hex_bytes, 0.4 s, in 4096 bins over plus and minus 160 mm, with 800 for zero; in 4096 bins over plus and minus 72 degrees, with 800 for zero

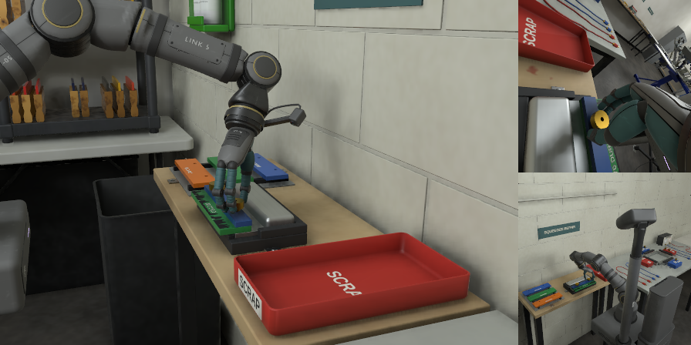R -36 278 807, 1 100 0, -46 0 -89, 34, tips 12 16 104, 20 62 105, 6 63 105. Base. Camera 342, 0 27 96, 100 0 0

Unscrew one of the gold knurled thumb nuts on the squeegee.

7FC7FC8067FF7FD96693A800800800800800800800800800800800800
